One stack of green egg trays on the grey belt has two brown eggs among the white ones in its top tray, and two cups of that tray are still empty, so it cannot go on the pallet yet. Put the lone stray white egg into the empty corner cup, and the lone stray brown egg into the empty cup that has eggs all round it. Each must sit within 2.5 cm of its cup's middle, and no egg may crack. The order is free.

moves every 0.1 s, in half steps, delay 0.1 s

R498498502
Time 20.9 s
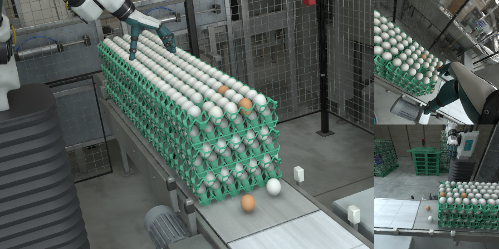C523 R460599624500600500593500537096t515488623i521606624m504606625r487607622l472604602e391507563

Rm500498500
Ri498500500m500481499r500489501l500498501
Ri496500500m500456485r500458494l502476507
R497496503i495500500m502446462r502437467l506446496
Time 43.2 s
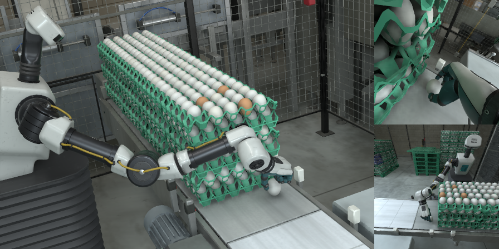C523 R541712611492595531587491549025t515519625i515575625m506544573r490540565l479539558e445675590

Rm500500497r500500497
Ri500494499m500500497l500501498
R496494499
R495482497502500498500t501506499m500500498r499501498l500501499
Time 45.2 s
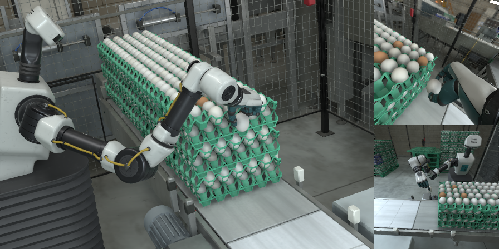C523 R518645598492592539577481560024t515520625i515574625m506544567r490541559l479541554e443658567

R422414518496492499500
R416444539494490501500
R418478558491486504500
R431512565490486508500
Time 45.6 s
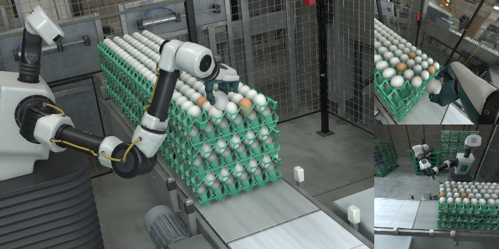C523 R503629601492593535574482565024t514520624i515574625m506544567r490542559l479541554e443653563

R448528558492488508500
R463530545494492507500
R473524531497494505500
R484512517
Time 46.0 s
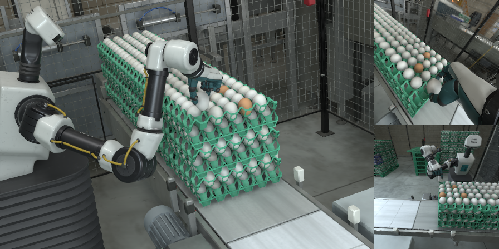C523 R492634612485595528569489572024t514520624i515574625m506544567r490542559l479541554e442657565

R492502508
hold
hold
hold
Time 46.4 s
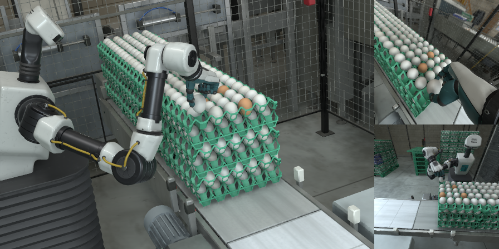C523 R490636614484595527568491572024t514520624i515574625m506544567r490542559l479541554e442659565

R498514502
R498532502t502506499
R498542500
R498536500
R498526502
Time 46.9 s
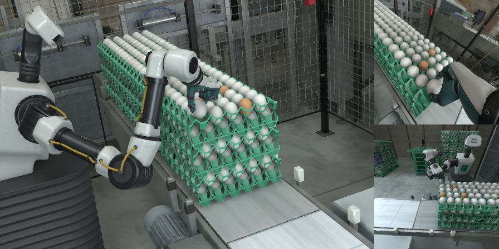C523 R490641614483595527568491573024t515520624i515574625m506544567r490542559l479541554e439661562

R498516502
hold
hold
hold
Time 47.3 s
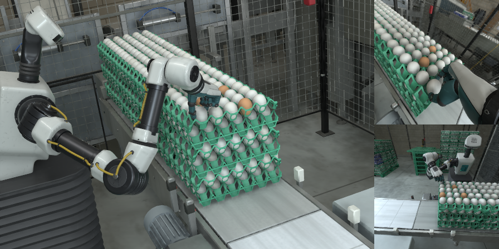C523 R490646614483595528568491572024t515520624i515574625m506544567r490542559l479541554e436663559

R496496501t500503500i501497500
Rt501500500i500499500
Rt500498500i500502500
R498496502
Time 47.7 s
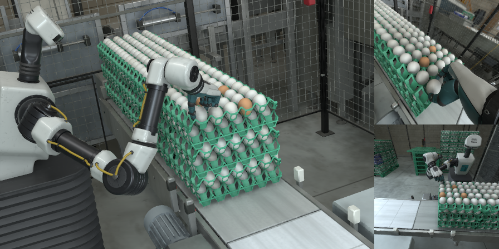C523 R490646614484595528568491572026t516518625i515575625m506544567r490542559l479541554e436663558

Rt500499500r500500501
Rm500500504r500500502l500499502
Rm500500505r500500503l500498503
Rm500500505r500500503
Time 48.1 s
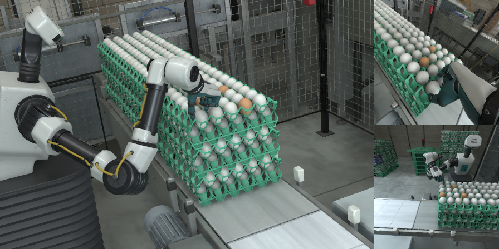C523 R490646614483595528568491572028t515517625i515576625m506543569r490541560l478540555e436663559

Rm500500504r500500503l501499502
Rl501500502
Rr500500502
R498494502t499494500i500506500l500500501
R498478502t499487500i500513500r500499501l500500501
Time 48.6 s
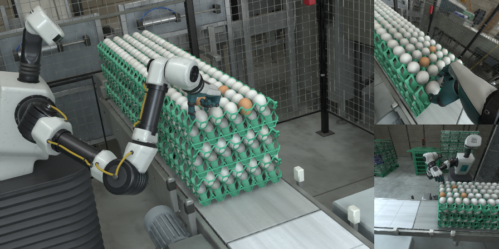C523 R490646614483595528568491572028t515517625i515577625m506543574r490541564l479539558e436663559

R498456502502500498500t500488500r500499501
R496432499505500495500t500491500r500499501
R496418499506500493500t500497500
R496410499506500493500
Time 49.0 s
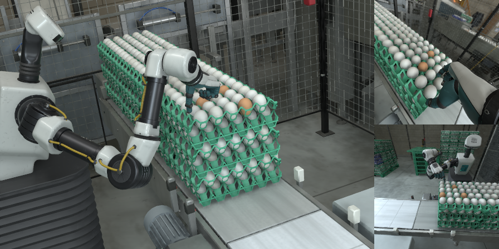C523 R490636614485594530568488572047t515504625i515589625m506543574r490540565l479539559e439660561

R496412501508500492500t500501500
R496424501508500492500
R496440501508500493500
R496466501
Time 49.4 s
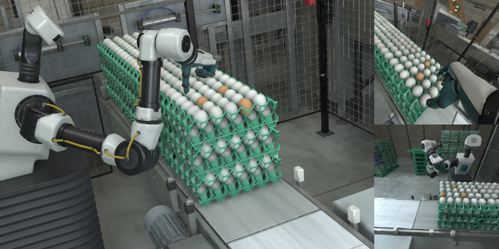C523 R490621614490593534567481572047t515504625i515589625m506543574r490540566l479539559e445652567

hold
R498496502
R498496502
hold
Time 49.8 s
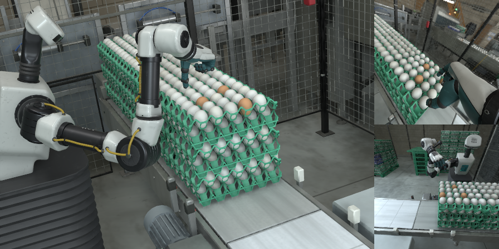C523 R490618614491593536567479571047t515504625i515589625m506543574r490540566l479539559e446650568

hold
hold
hold
hold
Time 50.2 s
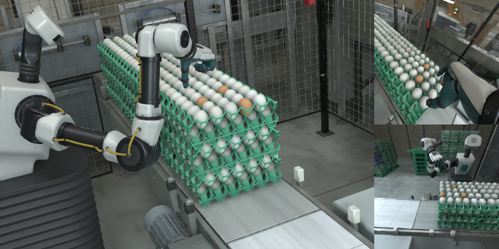C523 R490618614491593536567479571047t515504625i515589625m506543574r490540566l479539559e446650569

hold
hold
hold
hold
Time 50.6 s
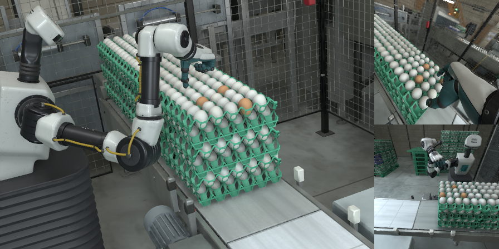C523 R490618614491593536567479571047t515504625i515589625m506543574r490540566l479539559e446650569

done
